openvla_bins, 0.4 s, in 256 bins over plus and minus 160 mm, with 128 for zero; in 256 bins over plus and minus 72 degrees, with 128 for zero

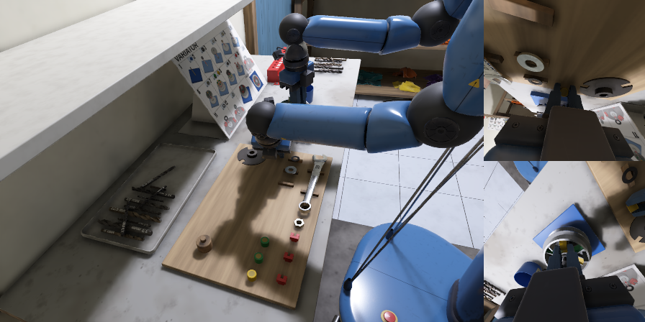R 172 -172 905, 18 71 68, -74 55 -38, 13. L 100 -26 844, 24 28 93, -95 -11 28, 17. Base. Camera 544, -9 -78 -62

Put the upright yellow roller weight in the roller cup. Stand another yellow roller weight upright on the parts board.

128 130 130 127 128 128 28 128 128 128 128 128 128 35 128 128 128
